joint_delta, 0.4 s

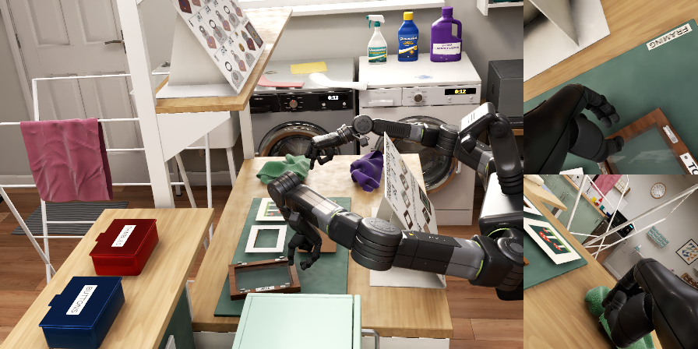R joints 107 50 -77 68 107 -40 -28, 751 -278 75, 43 22 -88, 70 53 48, 0, tips 22 44 81, 17 48 125, 6 43 75, -10 40 66, -23 39 60. L joints 130 34 -107 66 -58 101 62, 601 253 51, 36 19 -92, 78 48 40, 19, tips 15 -29 125, 23 -64 126, 6 -64 125, -10 -40 66, -22 -39 59. Torso joints 116. Base. Camera 52 1511 975, 41 -81 -43, -91 -41 -9

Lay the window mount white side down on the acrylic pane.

R533401443504422554605500t500500500i500500500m500500500r500500501l500500500 L442481557305636503551503t500500500i500498500m500498500r500500500l500499500 B500500500
